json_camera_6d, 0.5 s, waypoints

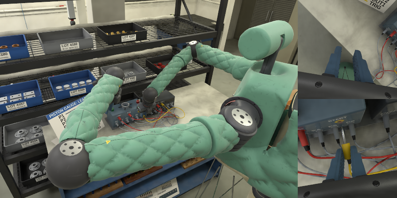R -35 105 1429, -20 62 76, 86 -26 44, 13. L -204 55 1088, -26 74 62, 45 -48 75, 23. Camera 957, 3 -84 -55
{"right": {"position": [-0.035, 0.105, 1.429], "rotation": [-0.470, -0.740, 0.481, 0.859, -0.258, 0.443], "gripper": 0.013}, "left": {"position": [-0.204, 0.055, 1.088], "rotation": [-0.857, -0.473, 0.206, 0.447, -0.480, 0.755], "gripper": 0.023}}

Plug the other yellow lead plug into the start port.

{"right": {"position": [-0.043, 0.099, 1.437], "rotation": [-0.470, -0.740, 0.481, 0.859, -0.258, 0.442], "gripper": 0.000}, "left": {"position": [-0.204, 0.055, 1.088], "rotation": [-0.857, -0.472, 0.206, 0.445, -0.477, 0.758], "gripper": 0.023}}
